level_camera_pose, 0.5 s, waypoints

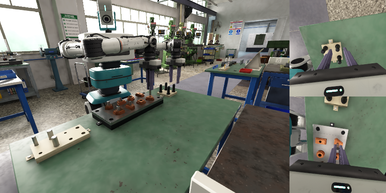R 27 248 784, 0 100 0, 73 0 -68, 10. L 216 264 986, 0 100 0, 73 0 -68, 48. Base. Camera 1184, -1 36 93, 100 2 0
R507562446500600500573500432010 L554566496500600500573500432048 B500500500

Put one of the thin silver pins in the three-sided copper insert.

R507565446500600499573499432000
